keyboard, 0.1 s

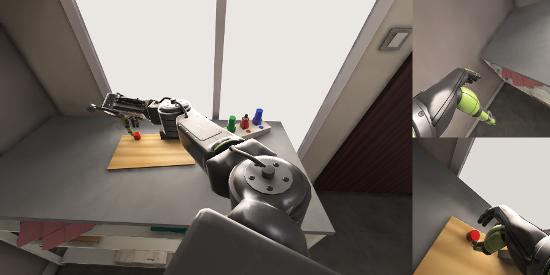R -350 504 635, 0 100 0, -2 0 100, 45, tips 15 17 124, 24 76 125, 6 76 125, -10 40 66, -21 39 60. L -544 340 73, 0 100 0, 89 0 -46, 96, tips 15 12 123, 21 -106 124, 4 -106 125, -13 -107 122, -28 -104 102. Base. Head -63 41. Camera 571, 0 66 75, 100 0 0

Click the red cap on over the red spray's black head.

R> f1 x1
